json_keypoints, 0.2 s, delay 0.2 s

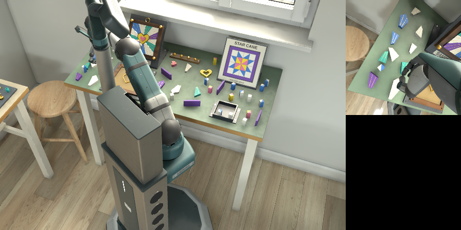R 107 617 846, -59 -14 -80, 78 17 -61, 0, tips 18 38 106, 19 57 108, 6 44 74. Base. Camera -520 -737 2108, 42 51 -75, 76 -64 0
{"arm": {"points": [177.9, 634.2, 941.5, 99.5, 615.5, 852.1, 115.1, 618.9, 840.0], "thumb": [17.9, 37.5, 106.2], "index": [18.8, 56.8, 108.0], "middle": [6.2, 43.5, 74.4]}, "base": [0.0, 0.0, 0.000]}

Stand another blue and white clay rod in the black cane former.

{"arm": {"points": [155.2, 672.1, 933.0, 75.4, 667.5, 842.9, 91.3, 668.3, 831.0], "thumb": [18.0, 37.5, 106.3], "index": [18.9, 56.7, 108.0], "middle": [6.1, 43.5, 73.8]}}
